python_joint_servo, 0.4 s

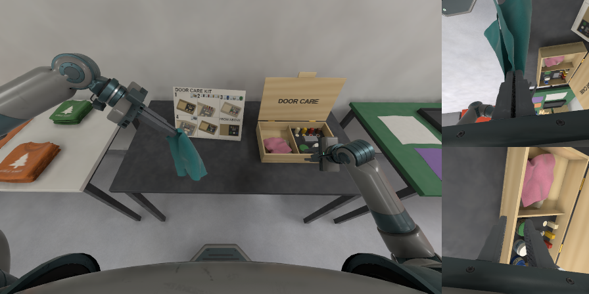R joints 3 42 -1 125 34 -86 114, 555 -407 165, 56 0 -83, 83 0 56, 30. L joints 72 60 -62 124 109 -70 -30, 487 160 394, -1 -65 -76, 100 -1 -1, 3. Torso joints 851. Base. Head 0 52. Camera 133 1 769, 61 0 -79, 0 -100 0
right.servo_j([0.045, 0.732, -0.026, 2.184, 0.590, -1.494, 1.984])
right.gripper.move(0.030)
left.servo_j([1.256, 1.051, -1.083, 2.167, 1.904, -1.217, -0.524])
left.gripper.move(0.003)
torso.move(0.851)
base.move(0.000, 0.000, 0.000)
head.move(0.000, 0.906)

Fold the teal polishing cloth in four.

right.servo_j([0.043, 0.732, -0.024, 2.187, 0.590, -1.496, 1.985])
left.servo_j([1.256, 1.053, -1.082, 2.170, 1.904, -1.216, -0.523])
left.gripper.move(0.004)
